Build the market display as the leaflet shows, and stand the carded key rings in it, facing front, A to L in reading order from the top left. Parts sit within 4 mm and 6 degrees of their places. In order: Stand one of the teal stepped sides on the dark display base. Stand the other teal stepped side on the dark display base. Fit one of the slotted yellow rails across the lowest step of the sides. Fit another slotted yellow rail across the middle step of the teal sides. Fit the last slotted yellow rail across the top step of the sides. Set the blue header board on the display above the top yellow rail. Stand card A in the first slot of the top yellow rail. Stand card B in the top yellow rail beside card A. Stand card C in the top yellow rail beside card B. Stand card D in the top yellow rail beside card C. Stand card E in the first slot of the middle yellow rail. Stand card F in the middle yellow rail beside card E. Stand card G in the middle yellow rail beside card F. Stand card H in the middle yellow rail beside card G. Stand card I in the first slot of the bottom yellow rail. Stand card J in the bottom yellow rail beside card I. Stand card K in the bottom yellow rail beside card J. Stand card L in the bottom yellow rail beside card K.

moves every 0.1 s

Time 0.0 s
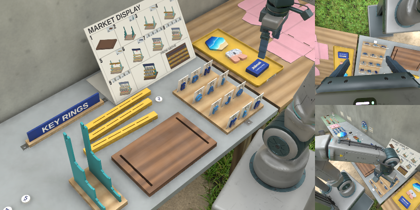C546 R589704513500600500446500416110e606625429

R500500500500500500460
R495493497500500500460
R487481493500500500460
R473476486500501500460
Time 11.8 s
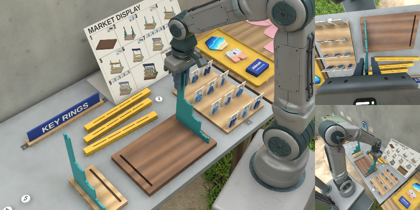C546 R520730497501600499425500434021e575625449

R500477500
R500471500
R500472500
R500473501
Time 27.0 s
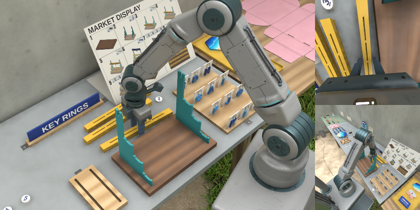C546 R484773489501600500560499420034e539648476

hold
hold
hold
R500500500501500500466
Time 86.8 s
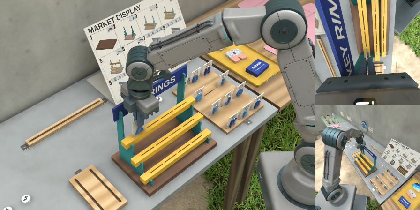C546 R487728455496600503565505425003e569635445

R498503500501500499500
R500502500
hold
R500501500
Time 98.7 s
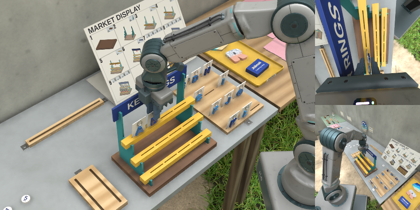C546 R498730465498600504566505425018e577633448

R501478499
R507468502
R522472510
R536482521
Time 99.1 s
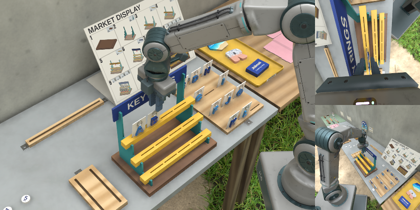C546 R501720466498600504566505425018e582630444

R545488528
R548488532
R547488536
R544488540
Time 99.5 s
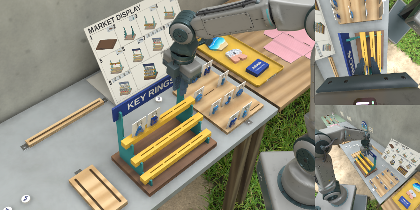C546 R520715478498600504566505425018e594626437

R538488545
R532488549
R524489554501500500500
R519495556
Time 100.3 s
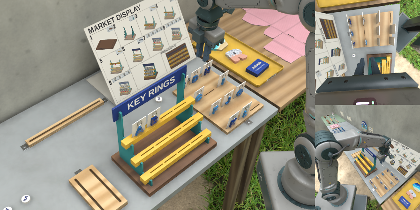C546 R538716515498600504566505425018e594629452

R502557516
R501558510
R500557505
R501551503
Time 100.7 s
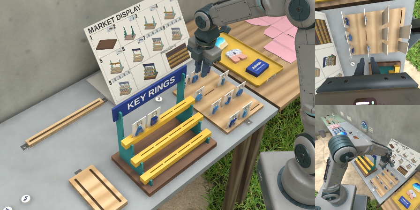C546 R539741522498600504566505425018e590635464

R500542501
R500529501
R500515500
hold
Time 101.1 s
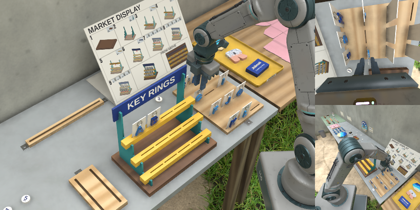C546 R539754522498600504566505425018e587639470

hold
hold
R500511501
R499521501
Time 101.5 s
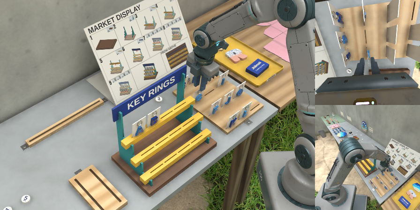C546 R539756522498600505566505425018e587640471

R499523501
R499515501
R500507500
hold
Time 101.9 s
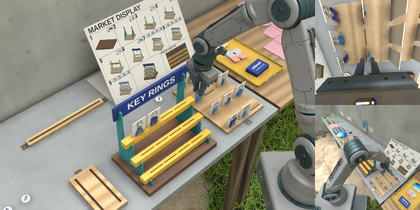C546 R538762522498600505566505425018e584643474

hold
R500500500500500501482
hold
R500500500500500500500
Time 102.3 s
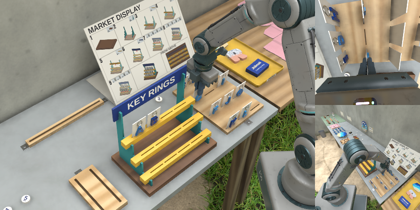C546 R539762522497600504566505425004e585643474

hold
R500499500
R500495500
R500490500
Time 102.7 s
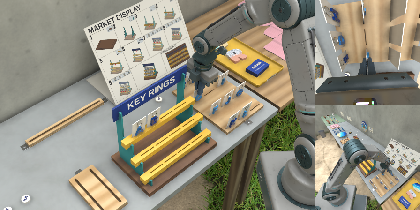C546 R539761522497600504566505425003e585642474

R500488500
R501486499
R501477499
R500466498500500501500
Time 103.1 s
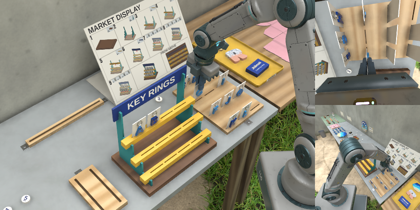C546 R539753522497600505566505425003e587640471

R500455495501500502500
R500450491501500502500
R501449483500500503500
R500453474500500503500
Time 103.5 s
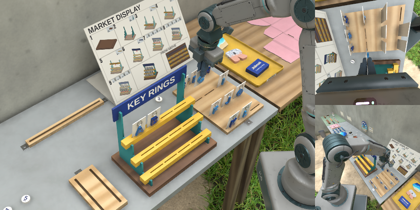C546 R539734517493600506566509425003e592632459

R499462463500499504500
R497471454501499504500
R493481449501500504500
R488485449501500504500
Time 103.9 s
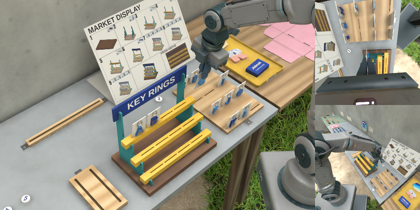C546 R537723499488599508565514425003e598626441

R479488451500500504500
R471488455500499504500
R463489461500500503500
R458491466500500503500
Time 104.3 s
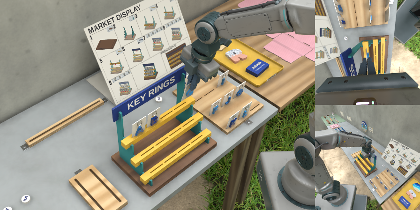C546 R524718482483598508565517426003e600624431

R457499471500500503500
R461508476500499503500
R473517485
R486521492
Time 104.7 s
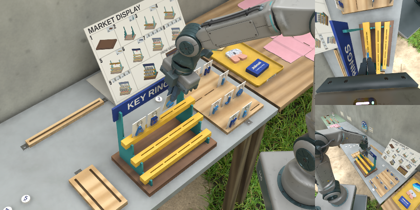C546 R511722474480598508565519426003e594625435

R495515498500500501500
R499506499
hold
hold
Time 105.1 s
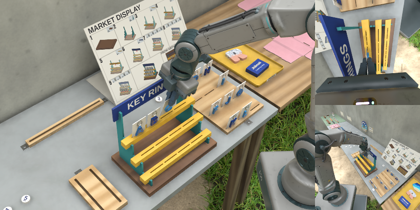C546 R510725473480598508565520426003e593626437

hold
R500501500
R500503500
R500506500
R500506500
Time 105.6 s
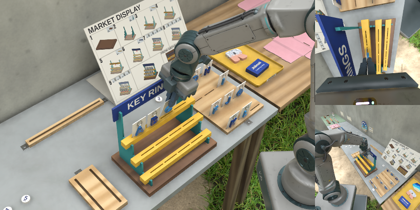C546 R510727473480598508565520426003e592626438

R502504499
R503502498
R502502499498500498500
R500502502496500496500e496503513
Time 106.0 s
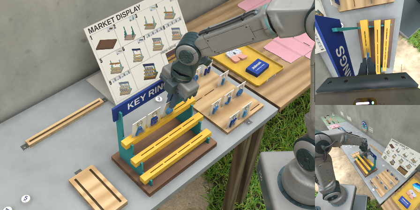C546 R511727473480598508565519426003e592626438

R498501504495500495500
R499500505495501495500
R499500504496500495500
R498501503499500494500
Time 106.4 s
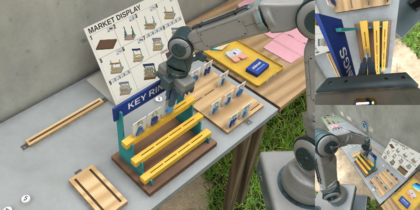C546 R510728475488599501566509425003e589628444

R497502501501500494500
R495503500502501494500
R495503499502501495500
R496503500502500496500
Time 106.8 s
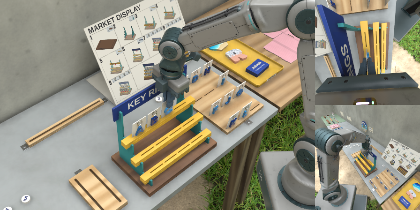C546 R509728475496600503566505425003e585630447

R497503500502500498500
R499503500
hold
hold
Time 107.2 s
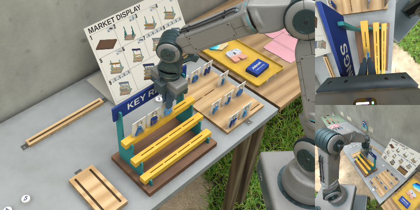C546 R509729474498600504566504425003e584630447

R499501501500500500515
hold
R500501500
hold
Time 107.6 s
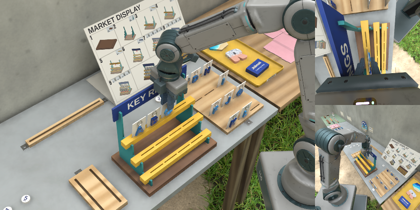C546 R508730475498600504566504425018e583630448

R501498499
R501485499
R502468499
R502455501
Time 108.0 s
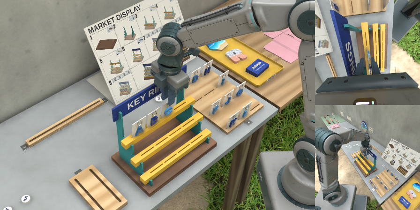C546 R509721474498600504566505425018e586629445

R503453505
R506455516
R511458529
R516473543
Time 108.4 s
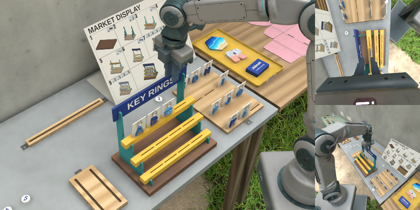C546 R512704482498600504566505425018e590627441

R519490552
R521505556
R521510557
R521512557
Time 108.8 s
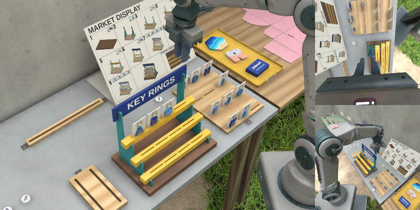C546 R521705504498600504566504425018e590629448

R521513556e501510530
R521513556501500500500
R521513556
R520516555
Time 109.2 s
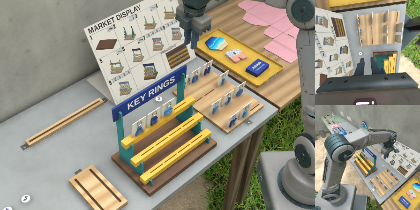C546 R529710526498600504566504425018e591633460

R519522552
R517532546
R514542538501500501500
R510551528
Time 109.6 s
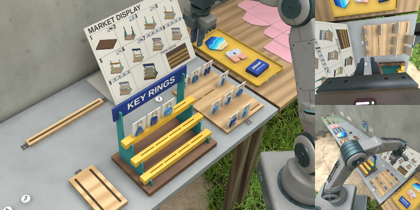C546 R535722542498600504566505425018e590641473

R507556519
R504557511
R502554506
R501545503
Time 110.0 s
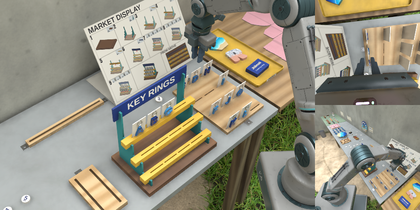C546 R538746548497600504566505425018e588648482

R500535501
R500520500e500508509
R501508500
hold
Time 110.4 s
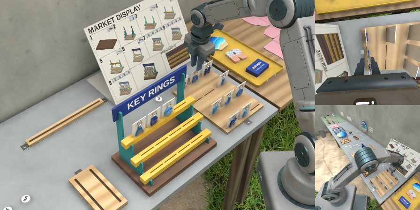C546 R538754548497600505566505425018e587651486

hold
hold
R499512501
R499522501
R499524501
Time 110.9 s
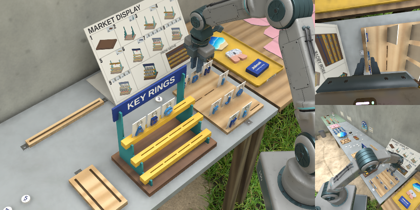C546 R538758548497600505566505425018e586653488

R499515501
R499507500
hold
R500500500
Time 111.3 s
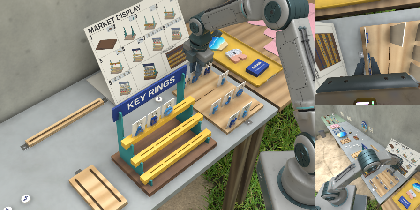C546 R537762549497600505566505425018e585655489

R501499500500500500482
hold
hold
hold
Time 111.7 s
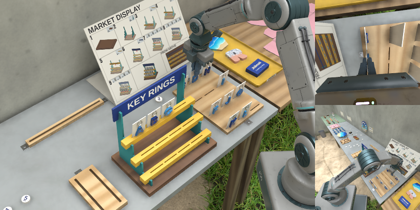C546 R537762549497600505566505425003e586655489

hold
R500495500
R500490499
R500487499
R500486499
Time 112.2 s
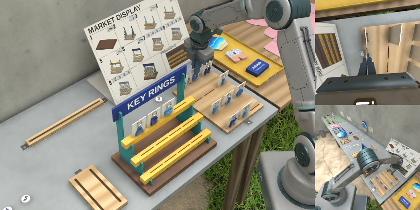C546 R537759549497600505566505425003e586654488

R501476499
R502463497
R505451491500500501500
R508448483500500502500
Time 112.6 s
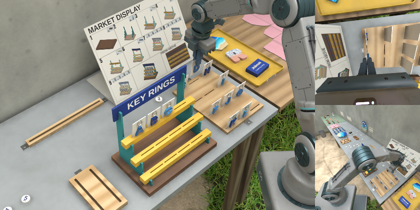C546 R538746547497600505566506425003e589648483

R512454470500500503500
R512464457501500504500
R509474448501500504500
R503479444500499504500
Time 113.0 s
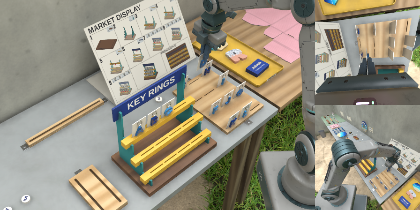C546 R542730532492599507565511425003e596635465

R497482443500499504500
R492483442500500504500
R487482443500500504500
R482482444500500504500
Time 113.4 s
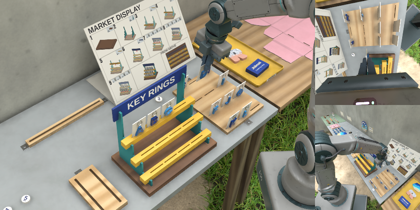C546 R539723509486599507565515426003e600626445

R476483447501500504500
R471485449501499503500
R466494456500499503500
R466505465
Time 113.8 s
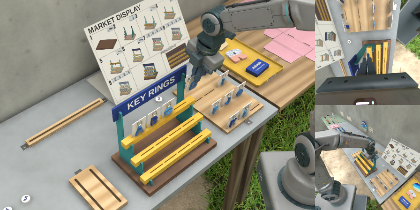C546 R530718491482598509565519426003e600624432

R475518479499500502500
R486523489500500501500
R496517497
R499507500
